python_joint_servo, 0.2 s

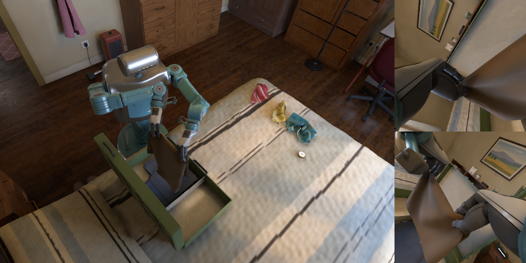R joints 140 5 -90 95 67 -115 113, 575 -32 386, 33 -12 -93, 77 -54 34, 5, tips 14 33 124, 23 52 126, 4 53 125. L joints 102 11 -39 67 56 -68 -13, 754 37 385, 44 -17 -88, -57 71 -42, 5, tips 17 -36 123, 22 -56 125, 4 -57 125. Torso joints 120. Base. Camera 1323 -237 1409, -53 31 -79, 42 90 7
right.servo_j([2.438, 0.090, -1.568, 1.652, 1.173, -2.011, 1.965])
right.gripper.move(0.005)
right.move_thumb(0.014, 0.033, 0.124)
right.move_index(0.023, 0.052, 0.126)
right.move_middle(0.004, 0.053, 0.125)
left.servo_j([1.783, 0.192, -0.677, 1.167, 0.981, -1.181, -0.225])
left.gripper.move(0.005)
left.move_thumb(0.017, -0.036, 0.123)
left.move_index(0.022, -0.056, 0.125)
left.move_middle(0.004, -0.057, 0.125)
torso.move(0.120)
base.move(0.000, 0.000, 0.000)

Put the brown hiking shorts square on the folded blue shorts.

right.servo_j([2.439, 0.082, -1.568, 1.648, 1.174, -2.011, 1.960])
right.gripper.move(0.000)
right.move_thumb(0.017, 0.055, 0.117)
right.move_index(0.020, 0.037, 0.120)
right.move_middle(0.004, 0.047, 0.122)
left.servo_j([1.778, 0.200, -0.673, 1.176, 0.983, -1.182, -0.223])
left.gripper.move(0.000)
left.move_thumb(0.017, -0.053, 0.117)
left.move_index(0.021, -0.044, 0.120)
left.move_middle(0.004, -0.050, 0.122)
base.move(0.003, -0.025, -0.039)
